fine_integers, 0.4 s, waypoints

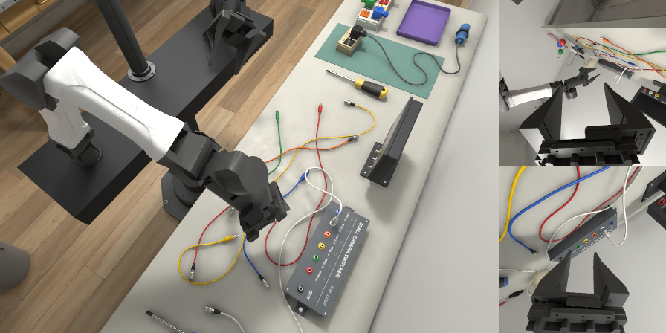R 563 -160 910, 71 13 -70, 37 77 52, 40. L 251 65 982, 53 -79 -31, 53 60 -60, 75. Camera 653 -348 1511, -30 36 -88, 81 58 -4
56333,-15963,90968,7339,22775,4830,4003,25053,6467,98164,2999,20330,-10975,7500

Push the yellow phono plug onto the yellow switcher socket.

53836,-18646,89919,12766,23076,6704,4003,25047,6460,98167,3003,20329,-10977,7500
